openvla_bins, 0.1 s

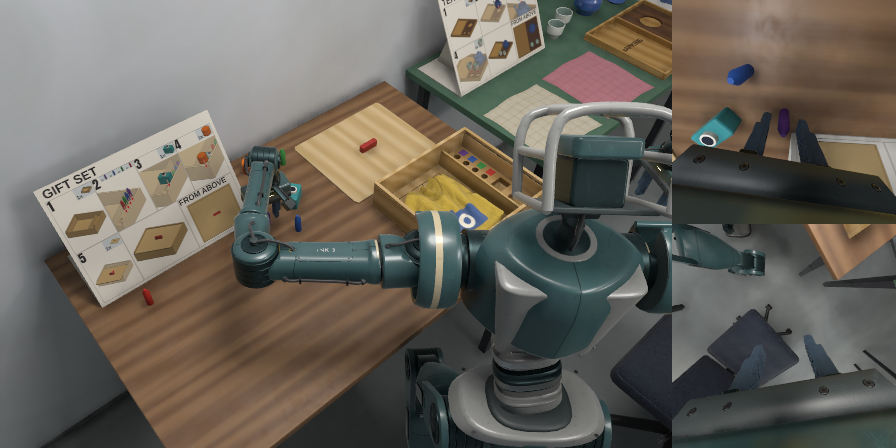R 709 -54 1353, 0 64 77, -25 -74 62, 55. L -172 -22 1493, -6 57 82, -86 38 -33, 36. Base. Camera 1172, 1 -64 -76

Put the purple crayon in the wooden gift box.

128 128 128 128 128 128 127 128 128 128 128 128 128 83 128 128 128
